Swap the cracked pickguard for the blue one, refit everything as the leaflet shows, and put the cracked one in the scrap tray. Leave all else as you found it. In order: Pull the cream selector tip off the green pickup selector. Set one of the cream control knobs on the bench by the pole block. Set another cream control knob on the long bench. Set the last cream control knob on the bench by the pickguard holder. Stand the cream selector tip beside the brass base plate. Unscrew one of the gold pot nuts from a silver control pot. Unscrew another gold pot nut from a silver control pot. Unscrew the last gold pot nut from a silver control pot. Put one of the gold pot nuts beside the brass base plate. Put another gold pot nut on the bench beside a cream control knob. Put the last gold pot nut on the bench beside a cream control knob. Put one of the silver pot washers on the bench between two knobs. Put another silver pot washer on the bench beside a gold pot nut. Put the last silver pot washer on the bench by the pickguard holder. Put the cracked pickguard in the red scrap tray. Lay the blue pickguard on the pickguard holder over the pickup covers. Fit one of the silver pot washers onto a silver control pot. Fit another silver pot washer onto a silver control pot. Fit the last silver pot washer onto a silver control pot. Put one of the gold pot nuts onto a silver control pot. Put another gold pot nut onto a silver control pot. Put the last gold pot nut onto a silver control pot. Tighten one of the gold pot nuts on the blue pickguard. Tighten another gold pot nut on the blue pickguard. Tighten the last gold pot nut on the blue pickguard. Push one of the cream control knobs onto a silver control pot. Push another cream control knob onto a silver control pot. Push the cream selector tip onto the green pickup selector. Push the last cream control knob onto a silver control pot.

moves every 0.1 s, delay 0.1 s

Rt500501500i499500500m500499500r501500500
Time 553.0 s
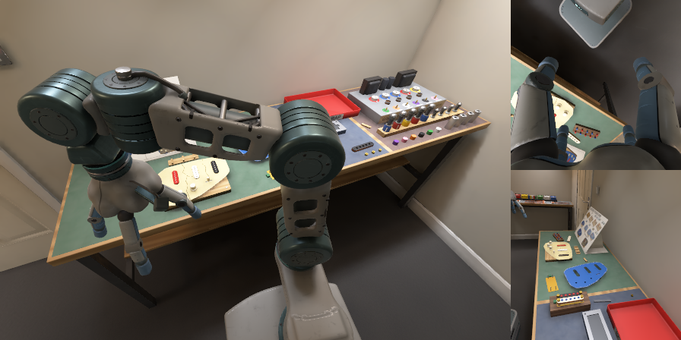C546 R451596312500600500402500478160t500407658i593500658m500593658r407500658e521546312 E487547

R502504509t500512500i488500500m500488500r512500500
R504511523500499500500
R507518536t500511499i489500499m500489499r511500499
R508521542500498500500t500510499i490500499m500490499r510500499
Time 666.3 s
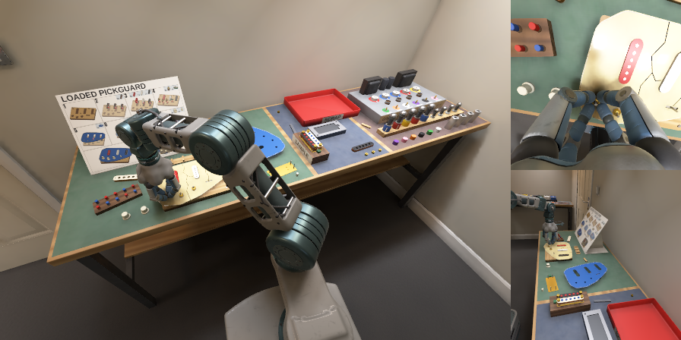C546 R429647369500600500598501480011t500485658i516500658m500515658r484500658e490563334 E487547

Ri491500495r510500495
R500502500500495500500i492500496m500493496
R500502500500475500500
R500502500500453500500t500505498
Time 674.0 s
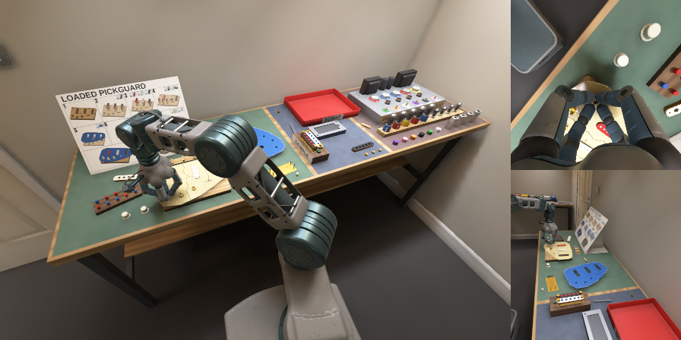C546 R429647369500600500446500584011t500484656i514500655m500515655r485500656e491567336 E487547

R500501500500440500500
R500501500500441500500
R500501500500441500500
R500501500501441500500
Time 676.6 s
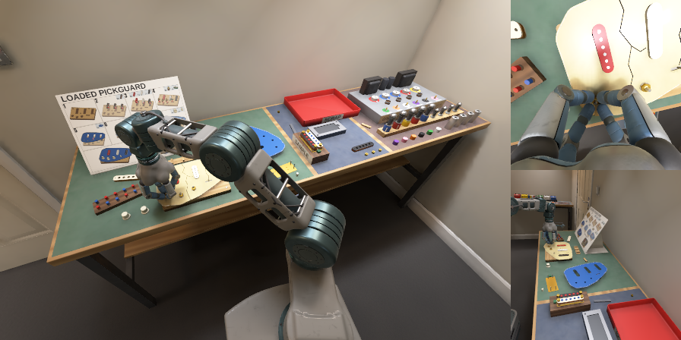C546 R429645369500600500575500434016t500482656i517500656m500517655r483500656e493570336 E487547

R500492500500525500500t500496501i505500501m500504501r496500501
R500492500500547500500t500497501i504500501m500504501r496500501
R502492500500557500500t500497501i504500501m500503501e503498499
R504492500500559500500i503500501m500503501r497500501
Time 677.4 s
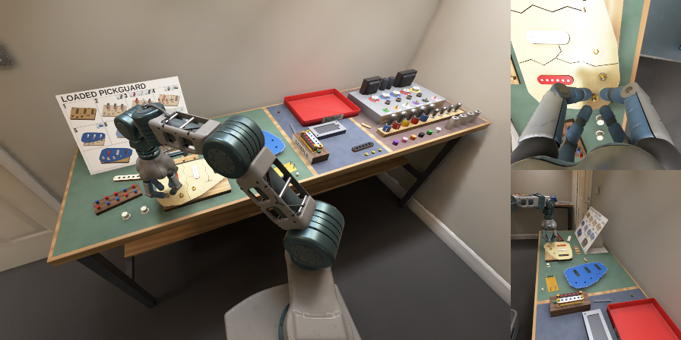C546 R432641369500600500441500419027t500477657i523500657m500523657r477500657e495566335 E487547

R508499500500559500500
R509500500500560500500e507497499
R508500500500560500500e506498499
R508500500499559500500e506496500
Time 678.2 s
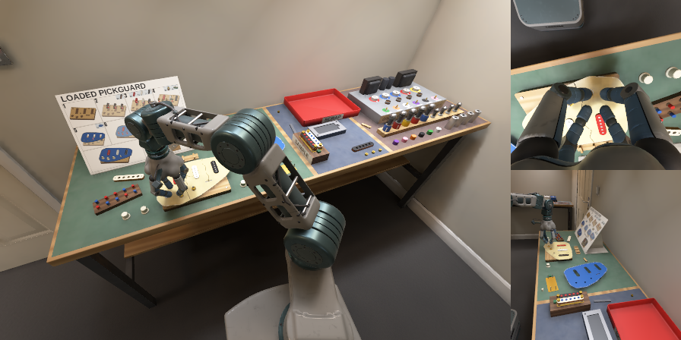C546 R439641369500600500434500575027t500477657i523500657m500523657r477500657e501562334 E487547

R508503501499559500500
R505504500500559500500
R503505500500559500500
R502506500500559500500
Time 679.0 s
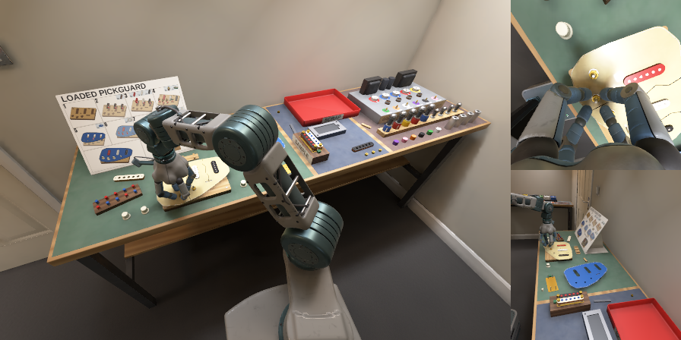C546 R441646369500600500587500549027t500477657i523500657m500523657r477500657e501561334 E487547

R500503500500559500500
R500501500501555500500
R500500500501534500500
R500500499500512500500
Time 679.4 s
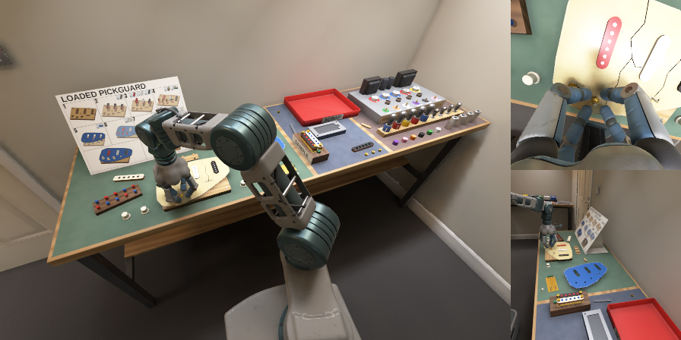C546 R441647369500600500597500478027t500477657i523500657m500523657r477500657e500559333 E487547

R500500500
R500500500500500500500
R500500500
Rt500504500i496500500m500496500r505500500
hold
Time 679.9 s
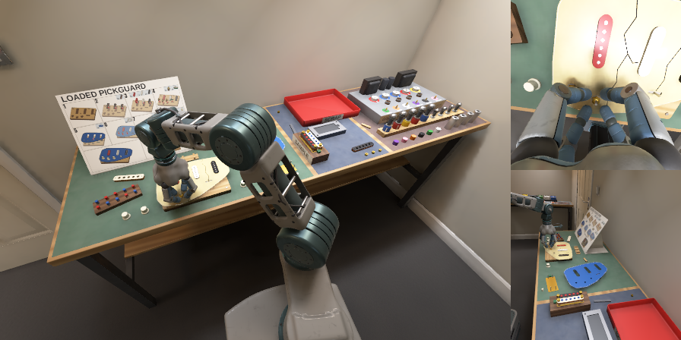C546 R441647369500600500597500476027t500477657i523500657m500523657r477500657e500559333 E487547

Rt500505500i496500500m500496500
Rt500505500i496500500m500496500r505500500
Rt500505500i496500500m500496500r505500500
Rt500505500i496500500m500496500
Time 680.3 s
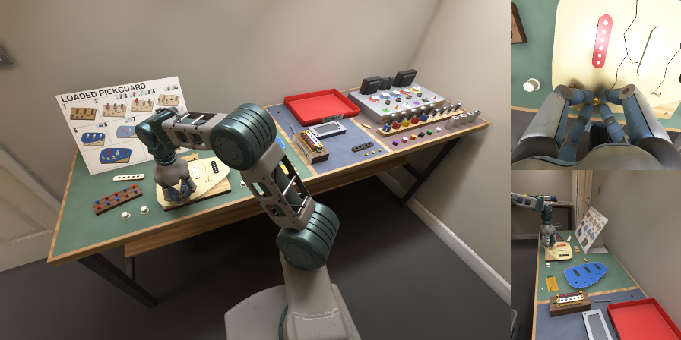C546 R441647369500600500597500476016t500483657i518500657m500518657r483500657e500559333 E487547

Rt500505500i496500500m500496500r505500500
Rt500499500i496500500m500496500r505500500
Ri496500500m500495500r503500500
Ri495500500m500501500r500500499
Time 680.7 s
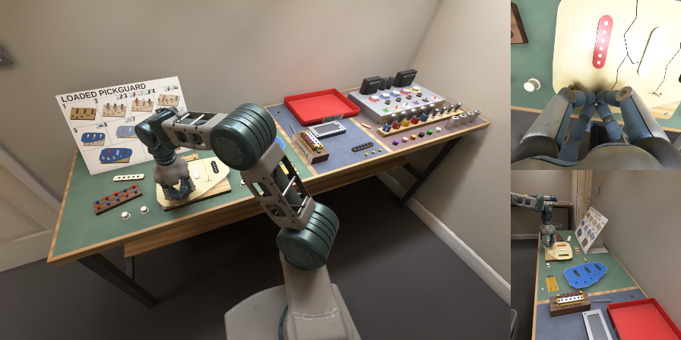C546 R441647369500600500597500476010t500485658i514500657m500515658r487500658e500559333 E487547

Rt500505498i497500498m500496498r505500497
Rt500508497i493500495m500492495r509500495
Ri494500496m500492496
R500504500t500504499i494500497
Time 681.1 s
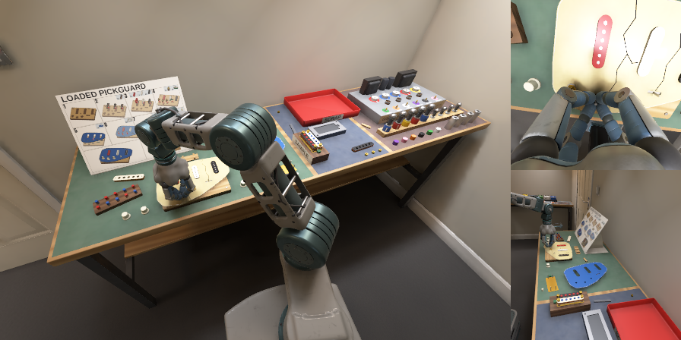C546 R441647369500600500597500476004t500489656i511500656m500512656r489500656e500559333 E487547

R500508500500499500500t500503499r507500497
R500508500500492500500t500504498i494500496m500494497r508500496
R501508500500485500500i492500496m500493497r509500496
R501508500500480499500t500505498m500492496r510500495
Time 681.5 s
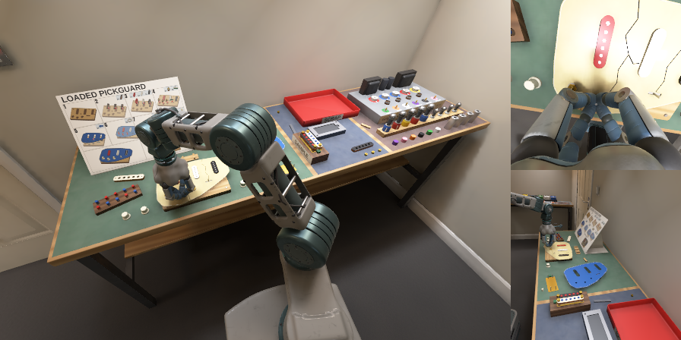C546 R441647369499600501599501484001t500490655i511500656m500511655r490500656e500559334 E487547

R500508501499477499500t500505498i491500495m500492496r511500494
R500508501499475499500
R500508501500473500500
R500508500500470500500e501506502
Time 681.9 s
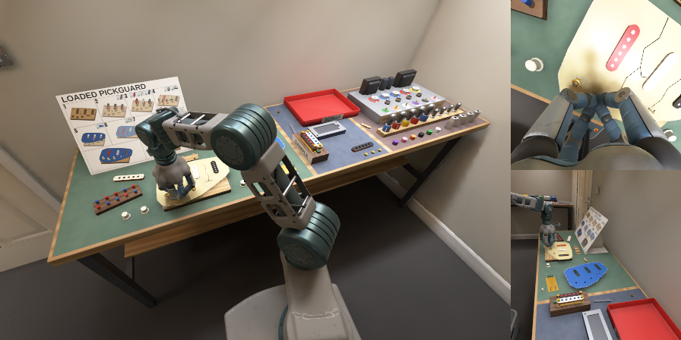C546 R441647369500600500598500518000t500492655i511500655m500509655r491500656e500560334 E487547

R500508501500466499500
R500507501500457499500
R500507501500449499500
R500507501500445500500
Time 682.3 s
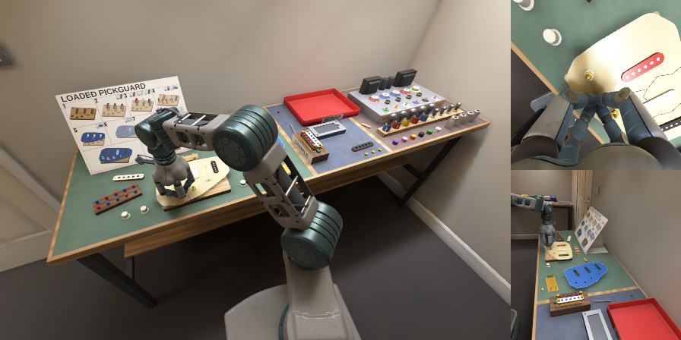C546 R441646369500600500573500568000t500492655i511500655m500509655r491500656e501560334 E487547

R500507501500444500500
R500507501500444499500
R500507500500444499500
R500507500500444499500e500507502
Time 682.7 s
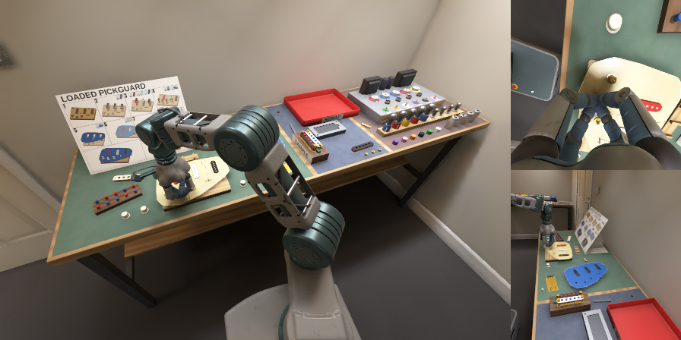C546 R441646369499600500499500600000t500492655i511500655m500509655r491500656e501561334 E487547

R499507500500443499500
R499507500500443499500
R499507500500444500500
R500507500500444500500
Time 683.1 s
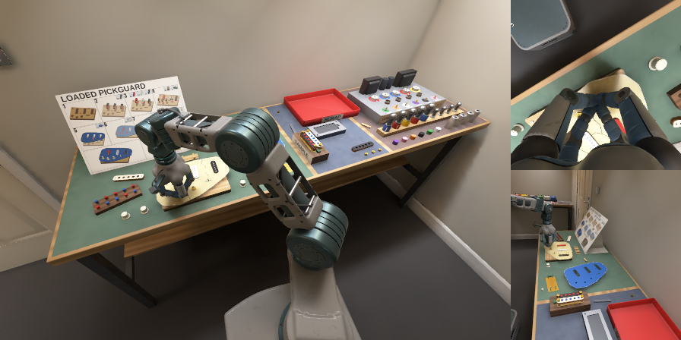C546 R441646369500600500425500566000t500492655i511500655m500509655r491500656e502562335 E487547

R500507500500443500500
R500507500500443499500
R500507499500444499500
R500507499500444499500e500506501
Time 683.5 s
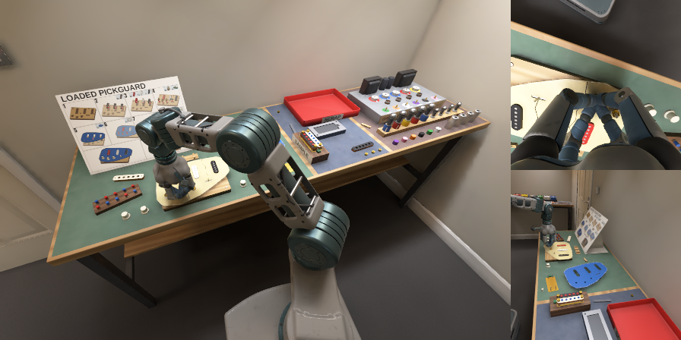C546 R441646369500600500401500489000t500492655i511500655m500509655r491500656e502563335 E487547

R500507499500444500500e501508502
R500507499500444500500
R500507499500443499500
R500507499500443499500
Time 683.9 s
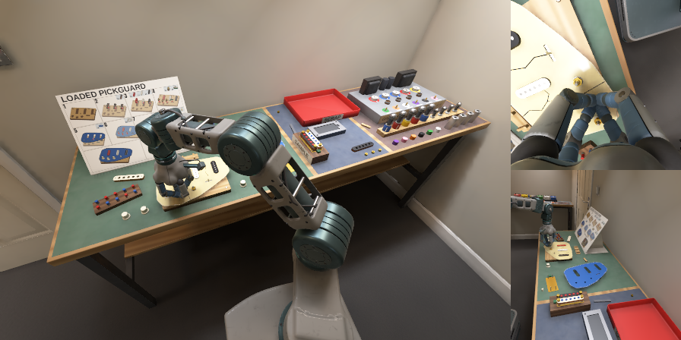C546 R441646369500600500441500419000t500492655i511500655m500509655r491500656e502565335 E487547

R501507499500444500500
R501507499500444500500
R501507500500444499500
R501507500500443499500
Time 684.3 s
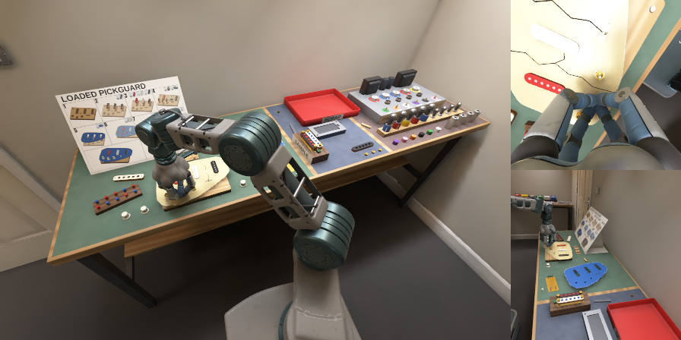C546 R441646369499600501520501402000t500492655i511500655m500509655r491500656e503565335 E487547

R501508500499447499500
R501508500499467499500
R501508500500488499500
hold
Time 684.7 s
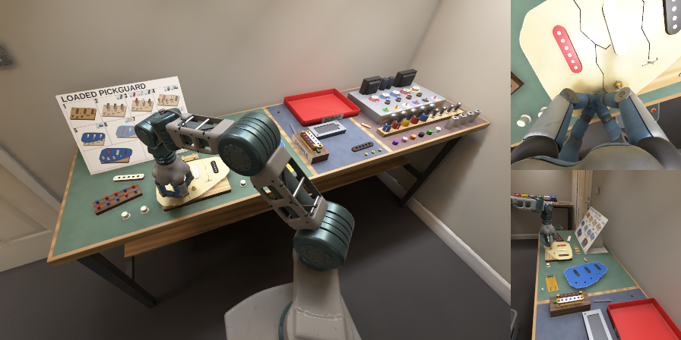C546 R441646369500600500572500431000t500492655i511500655m500509655r491500656e502565335 E487547

hold
R501505500499524500500t500503498i492500496m500494497r508500496e501504502
R501502500499549500500t500501500i497500499m500498499r503500499e502503501
R501502500499559500500t500499500i501500500m500501500r499500500
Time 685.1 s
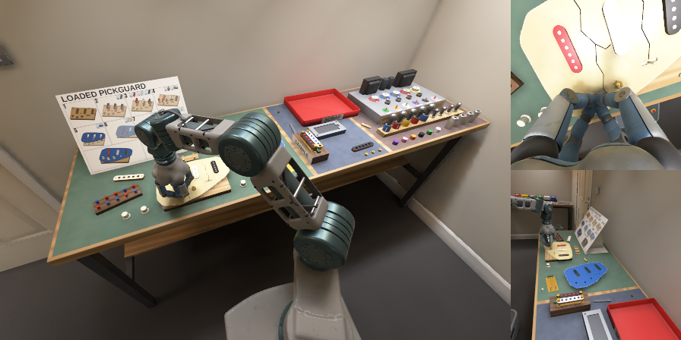C546 R441646369499600500554501416000t500491655i511500656m500510655r491500656e503565335 E487547

R501502500499560499500t500497500i503500500m500503500r497500500
R501503500499559499500t500496500i505500500m500504500r495500500
R500502500500559500500t500493501i508500501m500507501r492500501
R500501500500560500500t500491501i509500501m500508501r490500501
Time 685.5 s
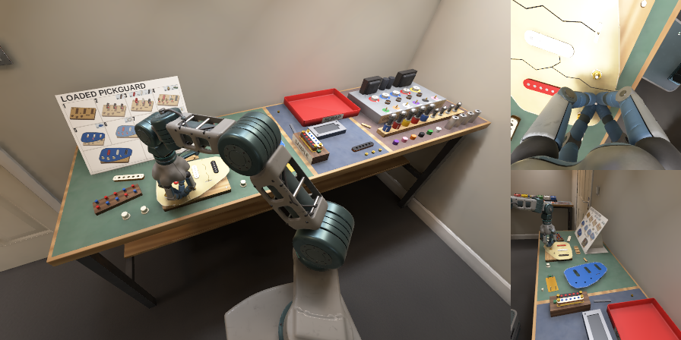C546 R441646369500600500470500405007t500487656i515500656m500513655r487500656e503564335 E487547

R500501500500560500500t500492501i504500501m500507502r493500501
R500500500500559500500t500497501i501500501m500503502r497500501e498501501
R500500499500558500500
R500500500500559500500
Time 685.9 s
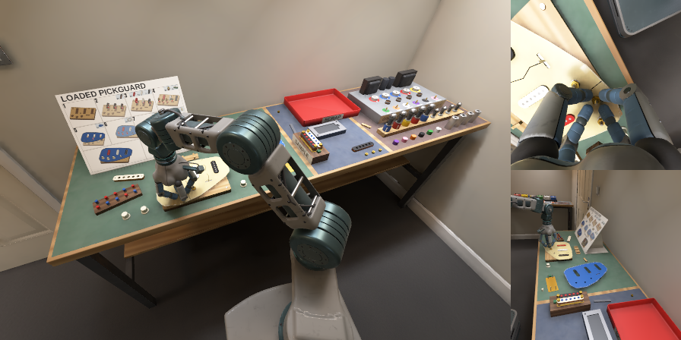C546 R441647369500600500407500464022t500479657i520500657m500521657r479500657e502564335 E487547

R500500500500559500500r501500500
R500500500499559500500
R500500500499559500500
R500501500500559500500
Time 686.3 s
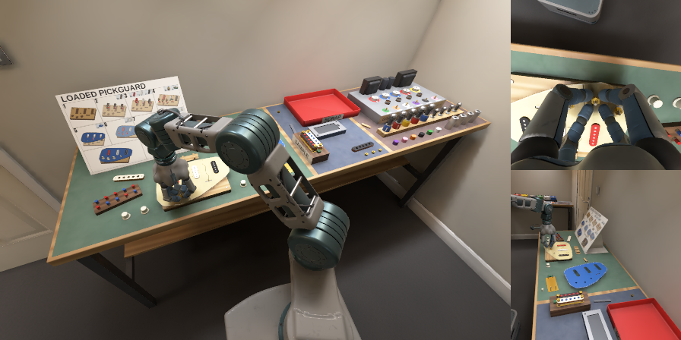C546 R441647369500600500413500550021t500480657i520500657m500520658r480500658e502562335 E487547

R500500500500559500500e501500500
R501500501500559500500
R501500501500558500500
R499500500500558500500
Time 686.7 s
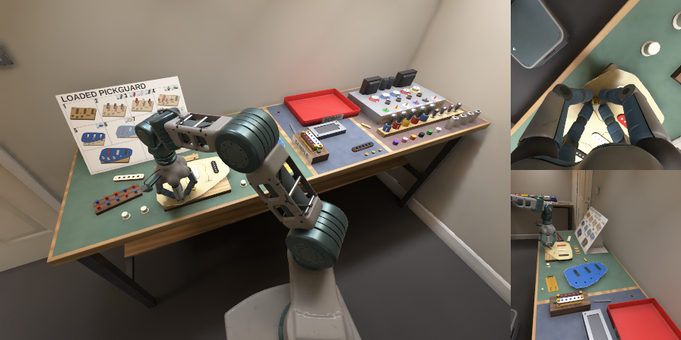C546 R441647369500600500484500599021t500480657i520500657m500520658r480500658e501562334 E487547

R500500500500559500500
R500501500500559500500
R500500499500559500500e499500500
R500500500500559500500
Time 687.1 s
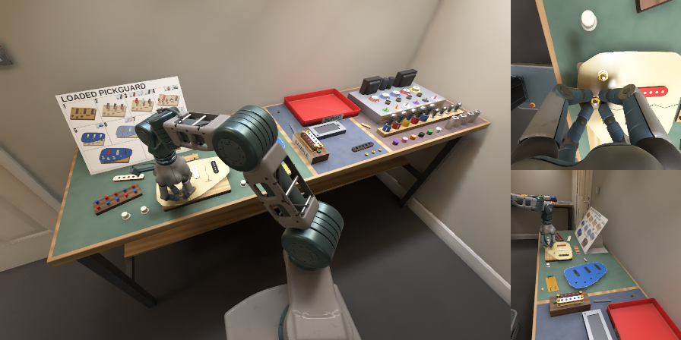C546 R441647369500600500566500575021t500480657i520500657m500520658r480500658e501561334 E487547

R501501501500559500500
R500502500500559500500
R500504499500555500500m500501500
R501504500500534500500
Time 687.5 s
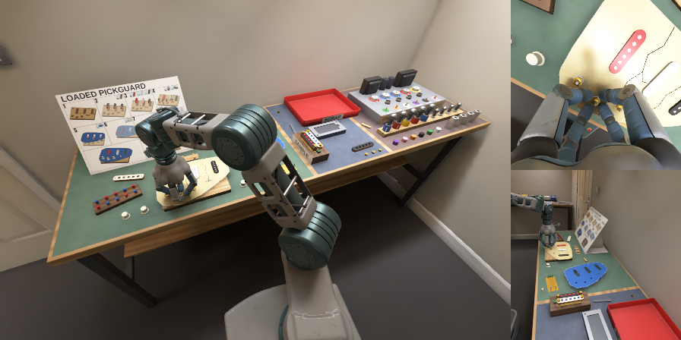C546 R441647369500600500600500497020t500480657i520500657m500519657r480500657e500559334 E487547

R500504500500512500500r499500500
hold
Ri501500501
Rt500504501i496500501m500497501r504500501
